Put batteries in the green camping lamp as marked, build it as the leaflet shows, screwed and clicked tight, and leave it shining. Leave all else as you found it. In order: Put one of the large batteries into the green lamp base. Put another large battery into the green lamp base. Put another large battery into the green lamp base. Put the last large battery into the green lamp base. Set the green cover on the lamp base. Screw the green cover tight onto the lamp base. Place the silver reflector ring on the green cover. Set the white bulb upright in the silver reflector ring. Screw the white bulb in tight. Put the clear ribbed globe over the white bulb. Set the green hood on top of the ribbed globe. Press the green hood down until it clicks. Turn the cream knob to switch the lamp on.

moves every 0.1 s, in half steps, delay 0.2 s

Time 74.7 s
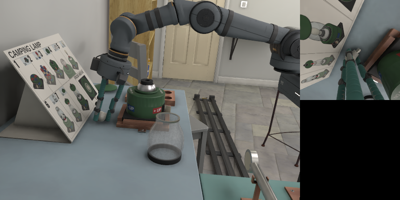C520 R467595469476597495539515591036e543511473

R532424512478496504500
R543416513460490508500
R546414511444486511500
R544416512434486513500
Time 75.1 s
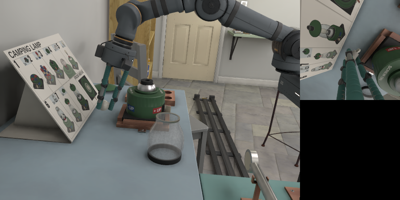C520 R473579471472594478535531589036e550496479

R540418510432484514500e525488595
R542422511433484515500
R545430513433484515500
R548444516438484515500
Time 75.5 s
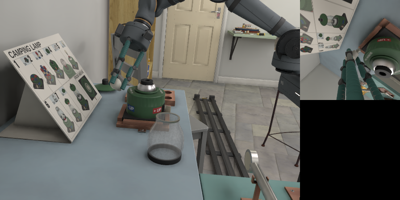C520 R481563473467573440522567571036e557491498

R551460520441486514500
R557476521443486513500
R560486523449486511500
R557494521461490509500
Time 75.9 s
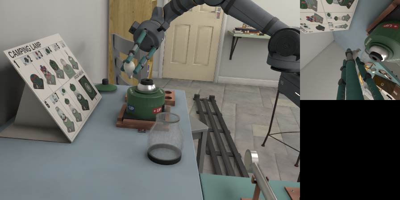C520 R494551477469532410505595531036e558497515

R549500519472492506500
R532506512
R513514505
R503512499498498499500
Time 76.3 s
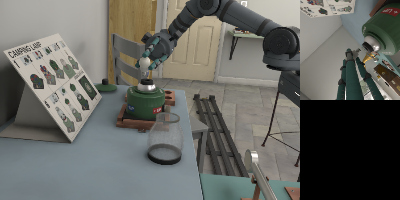C520 R503551481472510404499599511036e558504525

R500508500
hold
hold
hold
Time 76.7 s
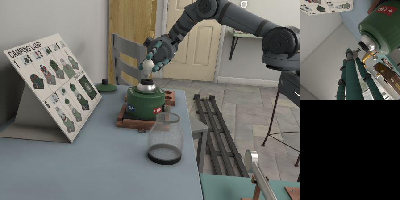C520 R504553481473510404500599510036e557506525

hold
R499506502
R500510504
R500512504
R500514500
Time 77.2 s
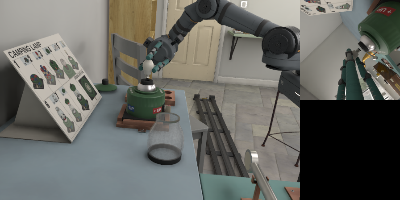C520 R504554482473510404500599510036e557507526

R499514497
R498510499
R500506500
hold
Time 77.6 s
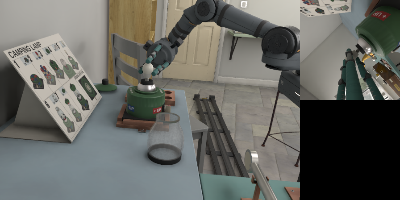C520 R504557482473510404500599510036e556509526

hold
R500500500501500503500
R500500500501500503515
hold
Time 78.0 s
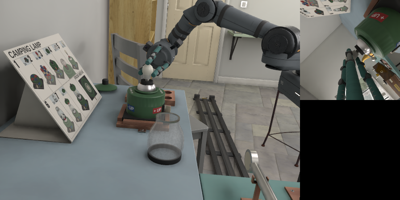C520 R504557482473510404500599510036e556509526

hold
hold
hold
hold
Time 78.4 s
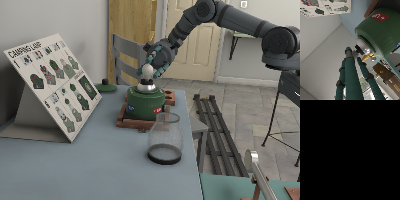C520 R504557482473510404499599511051e556509526

R500500500501500498500
R500500500508500498500
R500500500516500495500
R501498498529500493500
R500498496540500489500
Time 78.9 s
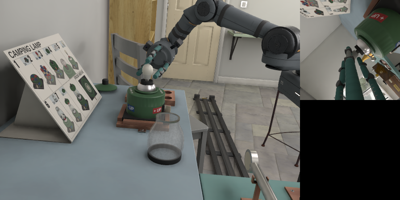C520 R503557482473514405501599515051e557505525

R500500496548500487500
R499500497550500486500
R498500499550500486500e520446432
R498500499549500485500
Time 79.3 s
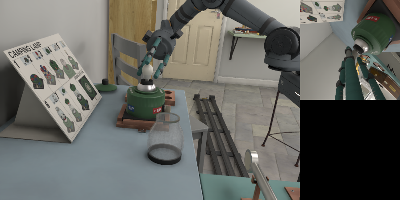C520 R504557481476545414509589544051e562491514

R499500497549500488500
R499500497549500488500
R499500497550500486500
R499502497550500486500
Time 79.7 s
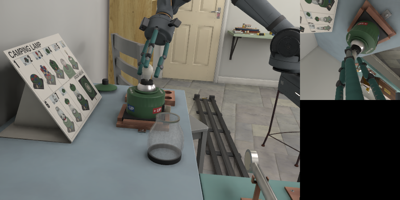C520 R504557481482575437517566573051e565481498

R499502497550500486500
R499502497548500487500
R498502499545500488500
R500502500541500488500
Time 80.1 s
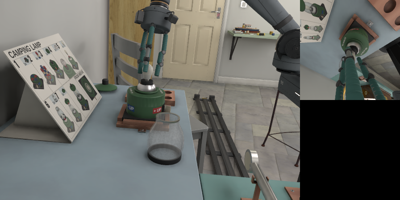C520 R503557480492596474523528593051e565478484

R501502498530500491500
R500500500521500495500
R500500500513500498500
R500500500505500498500
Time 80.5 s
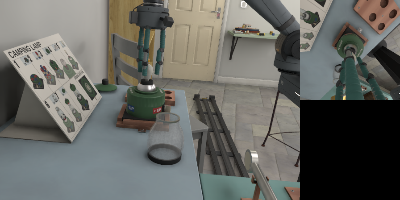C520 R503557480499600497524503597051e562479476

hold
hold
hold
hold
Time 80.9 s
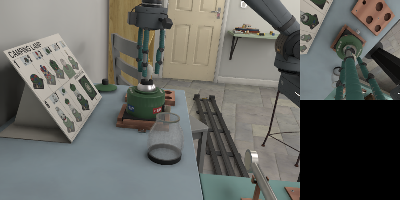C520 R503557480500600500524500597051e562480475

R500502500500500500472
R500502500500508500500
R500500500500546500500
R500500500500586500500
R501500498500604500500e498518490
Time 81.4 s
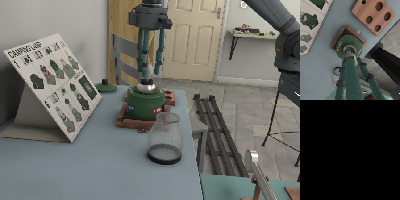C520 R503558480500600500538500592039e562480474

R499500497500608500500
R499500497500608500500
R499500497500608500500
R498500499500608500500
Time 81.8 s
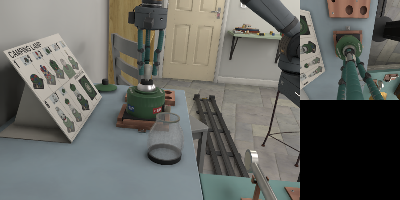C520 R504558480500600500589500546034e562483473

R498500499500608500500
R498500499500608500500
R498500499500606500500e501522494
R498500499502608501500
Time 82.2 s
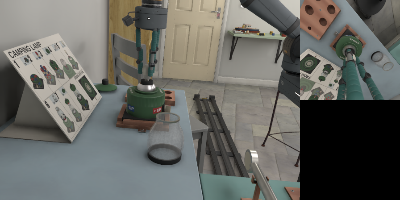C520 R504558480500600500594500466033e561486472

R498500499502608501500
R498500499499608502500
R497500501500608500500
R497500501502608501500
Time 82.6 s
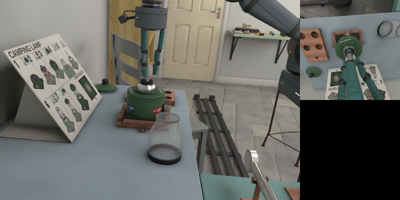C520 R504558480500600500530500405033e561490471

R497500501501600503500
R500500500500562500500
R500500500500522500500
hold
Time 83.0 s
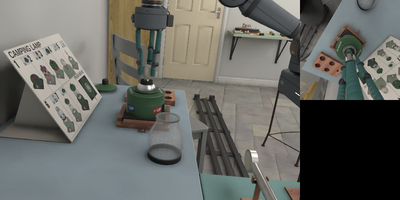C520 R503558480500600500466500406033e560494471

hold
R500500500500500500510
R500500500500500500509
hold
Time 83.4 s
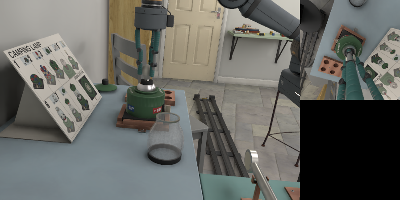C520 R503558480500600500462500407033e560494471

hold
R500500500500476500500
R500500500500438500500e504492500
R500500500500410500500
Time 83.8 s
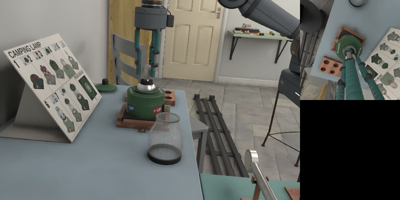C520 R503558480500600500464500407042e560493471

R500500500500402500500
R500500500500400500500
R500500500500400500500
R500500500500402500500e502490501
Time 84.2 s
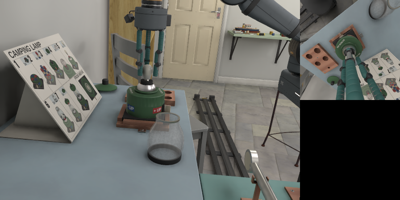C520 R503558480500600500539500408042e561490471

R500498500500402500500
R500500500500402500500
R500500500500402500500
R500500500500402500500
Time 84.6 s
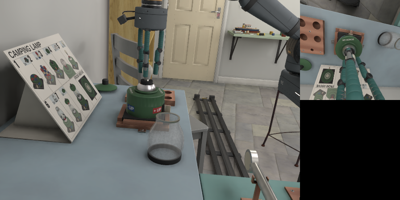C520 R503558480500600500587500451042e561487472

R500500500500400500500
R500500500500400500500
R499498502500402500500
R500498500500402500500
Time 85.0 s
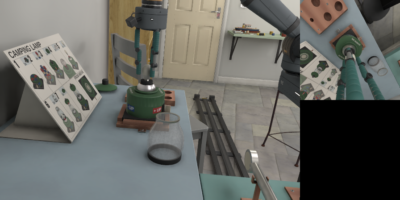C520 R503558480500600500597500524042e562483473

R500500500500402500500e498496504
R500500500500402500500
R501500498501400498500
R500500500501402498500
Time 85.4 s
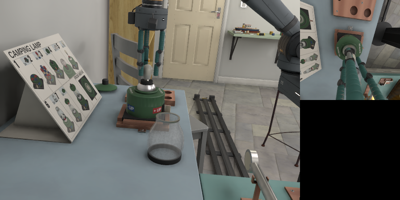C520 R503558480499600500547500588042e562481474

R499500502500402500500
R500500500498400499500
R501500498499402497500
R500500500501424498481
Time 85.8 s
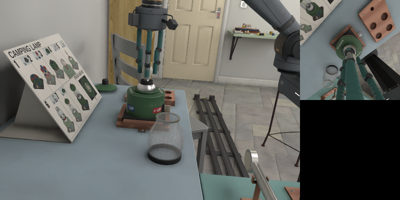C520 R503558480500600500483500599042e562478475

R500500500500464500500
R500500500500516500500
R500500500500566500500
R500500500500596500500
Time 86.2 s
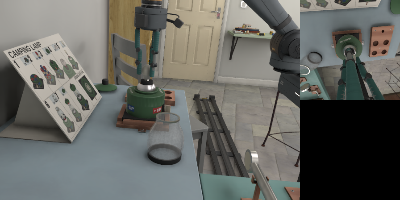C520 R503558480500600500448500585034e562478476

R500500500499604502500e502514488
R501500498499604502500
R501500498500604500500
R500500500500604500500
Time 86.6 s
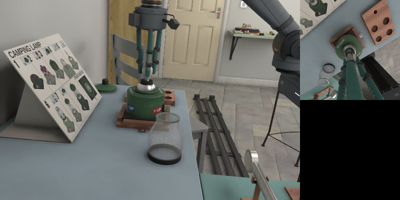C520 R503558480500600500511500599033e562480474

R500500500502604501500
R500500500502604501500
R500500500499604502500
R500500500502604501500
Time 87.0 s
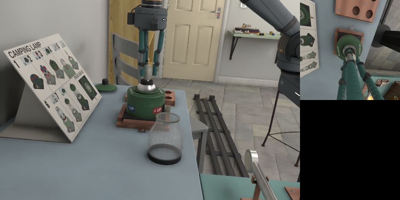C520 R503558480500600500578500562033e561483473

R500500500502604501500e498516492
R500500500502604501500
R500500500502604501500
R500500500502604501500
